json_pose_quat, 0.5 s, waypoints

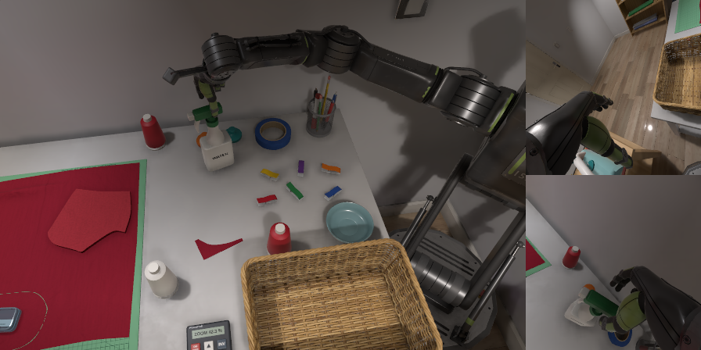R 341 -741 230, 2 1 -100, -48 -87 -2, 59, tips 15 10 124, 23 86 126, 6 82 125, -10 40 66, -22 39 60. L 419 62 328, 0 0 -100, -100 0 0, 96, tips 15 12 123, 21 -106 124, 4 -106 125, -13 -107 122, -28 -104 102. Camera 805 -218 864, -46 -36 -81, -60 80 -1
{"right": {"position": [0.341, -0.741, 0.230], "rotation": [0.009, -0.968, 0.250, -0.007], "gripper": 0.059, "thumb": [0.015, 0.010, 0.124], "index": [0.023, 0.086, 0.126], "middle": [0.006, 0.082, 0.125], "ring": [-0.010, 0.040, 0.066], "little": [-0.022, 0.039, 0.060]}, "left": {"position": [0.419, 0.062, 0.328], "rotation": [0.000, 0.707, -0.707, -0.001], "gripper": 0.096, "thumb": [0.015, 0.012, 0.123], "index": [0.021, -0.106, 0.124], "middle": [0.004, -0.106, 0.125], "ring": [-0.013, -0.107, 0.122], "little": [-0.028, -0.104, 0.102]}}

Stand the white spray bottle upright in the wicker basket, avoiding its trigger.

{"right": {"position": [0.341, -0.740, 0.195], "rotation": [0.009, -0.968, 0.249, -0.007], "gripper": 0.023, "thumb": [0.015, 0.023, 0.125], "index": [0.024, 0.062, 0.126], "middle": [0.006, 0.063, 0.125], "little": [-0.021, 0.039, 0.060]}}
